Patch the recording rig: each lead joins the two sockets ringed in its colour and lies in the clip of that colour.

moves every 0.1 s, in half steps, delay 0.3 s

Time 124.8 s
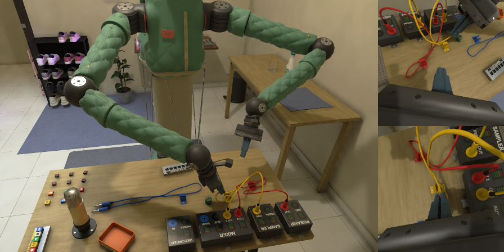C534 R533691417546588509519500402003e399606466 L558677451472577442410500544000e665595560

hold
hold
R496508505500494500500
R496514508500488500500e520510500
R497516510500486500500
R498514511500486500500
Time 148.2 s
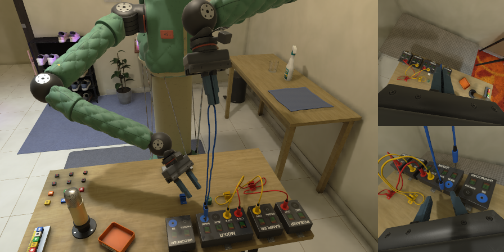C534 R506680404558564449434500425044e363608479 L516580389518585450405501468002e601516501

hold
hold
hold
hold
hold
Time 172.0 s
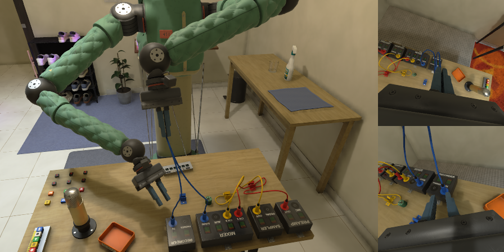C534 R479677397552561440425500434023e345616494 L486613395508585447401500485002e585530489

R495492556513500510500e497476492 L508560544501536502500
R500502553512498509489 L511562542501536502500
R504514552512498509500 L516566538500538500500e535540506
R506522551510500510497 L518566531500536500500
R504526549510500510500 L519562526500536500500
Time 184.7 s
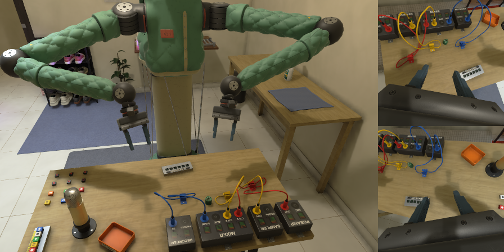C534 R454658443527585454414500448060e320596509 L537658456485585449404500528060e652567532

hold
hold
L500502503
hold
hold
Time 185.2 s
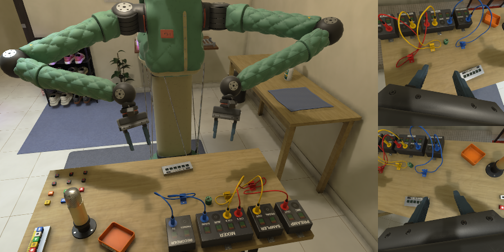C534 R454658443527585454414500448060e321596509 L537658456486585449404500527060e652568532

hold
hold
hold
hold
hold
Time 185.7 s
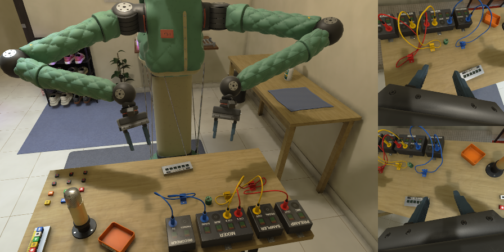C534 R454658443527585454414500448060e321596509 L536658456486585449404500527060e652568532

done
